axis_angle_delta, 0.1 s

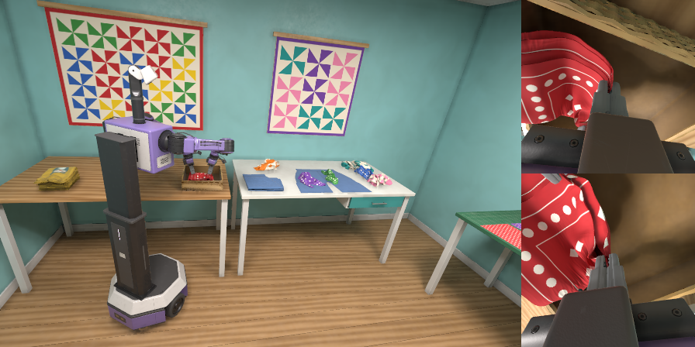R 520 -154 97, -7 22 -97, 95 31 0, 5. L 450 -50 97, 15 -17 -97, 71 70 -1, 4. Base. Camera -977 -1148 881, 86 33 -39, 39 -91 9

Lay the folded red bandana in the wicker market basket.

right position: 2.5 1.7 -2.3; rotation: -0.37 -0.43 -0.82 4.0; gripper: 0.6
left position: 2.6 1.7 -2.3; rotation: 0.08 0.36 0.93 5.2; gripper: 0.6
base: 0.0 0.0 0.0
